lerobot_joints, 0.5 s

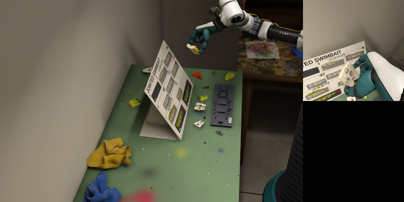R joints 48 77 102 -133 105 -84, 469 -509 323, 58 10 -81, 4 -99 -10, 35, tips 15 12 124, 16 78 126, 7 45 63, -10 43 56, -22 42 51. Torso joints 271. Base. Camera 1415 643 1226, -40 -67 -63, -83 55 -5
{"j1.pos": 48.4, "j2.pos": 76.8, "j3.pos": 101.9, "j4.pos": -133.0, "j5.pos": 105.4, "j6.pos": -84.0, "grip.pos": 36, "thumb_x.pos": 15.2, "thumb_y.pos": 11.6, "thumb_z.pos": 124.3, "index_x.pos": 15.5, "index_y.pos": 78.2, "index_z.pos": 125.5, "middle_x.pos": 6.6, "middle_y.pos": 44.7, "middle_z.pos": 62.8, "ring_x.pos": -10.3, "ring_y.pos": 43.1, "ring_z.pos": 55.7, "little_x.pos": -22.0, "little_y.pos": 41.8, "little_z.pos": 51.0, "t1.pos": 271.0, "forward.pos": 0.0, "left.pos": 0.0, "turn_left.pos": 0.0}

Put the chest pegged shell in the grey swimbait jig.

{"j1.pos": 32.4, "j2.pos": 76.6, "j3.pos": 111.6, "j4.pos": -133.2, "j5.pos": 102.4, "j6.pos": -95.8, "grip.pos": 20, "thumb_x.pos": 16.4, "thumb_y.pos": 25.8, "thumb_z.pos": 123.2, "index_x.pos": 15.9, "index_y.pos": 65.4, "index_z.pos": 123.7, "middle_x.pos": 6.6, "middle_y.pos": 44.2, "middle_z.pos": 63.0, "ring_x.pos": -10.6, "ring_y.pos": 42.5, "ring_z.pos": 55.8, "little_x.pos": -21.5, "little_y.pos": 41.8, "little_z.pos": 51.2, "t1.pos": 271.0, "forward.pos": 0.1, "left.pos": -0.1, "turn_left.pos": 0.0}
